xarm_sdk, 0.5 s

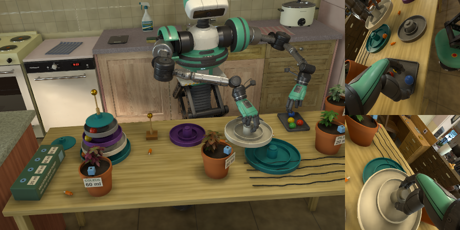R 554 34 130, -1 -1 -100, 96 27 -1, 39, tips 15 18 124, 24 72 126, 6 73 125, -10 43 56, -22 41 50. L 374 402 65, -12 18 -98, -50 84 21, 56, tips 14 -11 124, 24 -82 125, 6 -82 125, -10 -40 66, -21 -39 60. Base. Camera 1609 -597 918, -83 21 -51, 27 96 -5
right.set_servo_cartesian([553.7, 34.4, 129.6, -179.2, 0.2, 105.6])
right.set_gripper_position(348)
right.move_thumb(15.2, 18.0, 124.5)
right.move_index(24.2, 71.7, 125.6)
right.move_middle(5.7, 73.1, 125.3)
right.move_ring(-9.8, 43.3, 56.0)
right.move_little(-21.9, 41.4, 50.5)
left.set_servo_cartesian([374.0, 402.1, 64.9, 167.8, -0.5, -149.2])
left.set_gripper_position(493)
left.move_thumb(14.5, -11.4, 123.8)
left.move_index(24.0, -82.2, 125.3)
left.move_middle(6.1, -82.0, 125.3)
left.move_ring(-9.8, -40.2, 66.1)
left.move_little(-21.3, -38.8, 59.6)
base.move(0.0, 0.0, 0.0)

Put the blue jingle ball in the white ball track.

right.set_servo_cartesian([635.6, 110.4, 114.2, -179.7, -0.4, 110.9])
right.set_gripper_position(218)
right.move_thumb(18.8, 60.1, 109.5)
right.move_index(20.9, 49.8, 119.4)
right.move_middle(5.4, 52.0, 117.3)
right.move_ring(-9.9, 43.5, 56.0)
right.move_little(-21.4, 41.8, 51.1)
left.set_servo_cartesian([373.9, 402.1, 64.8, 167.9, -0.5, -149.2])
left.set_gripper_position(492)
left.move_thumb(14.6, -11.5, 123.8)
left.move_index(24.0, -81.7, 125.2)
left.move_middle(6.1, -82.0, 125.2)
left.move_little(-20.6, -38.9, 59.7)
base.move(0.1, 0.1, 0.0)
